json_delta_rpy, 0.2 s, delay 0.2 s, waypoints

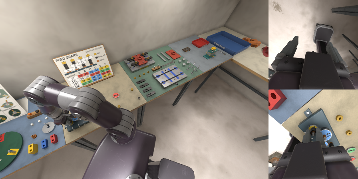R 487 -170 70, 0 0 -100, 41 -91 0, 20. L 357 284 237, 0 0 -100, 0 -100 0, 94. Base. Head -72 54. Camera -35 -69 826, 18 -55 -81, -95 -30 0

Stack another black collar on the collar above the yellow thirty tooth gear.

{"right": {"position": {"x": 0.1, "y": -0.1, "z": -1.0}, "rotation": {"roll": -0.1, "pitch": 0.2, "yaw": 0.5}, "grip": 0.32}, "left": {"position": {"x": 0.2, "y": -0.5, "z": 0.1}}, "base": {"forward": 0.0, "left": -0.2, "turn_left": 0.0}, "head": {"pan": 0.3, "tilt": 0.0}}
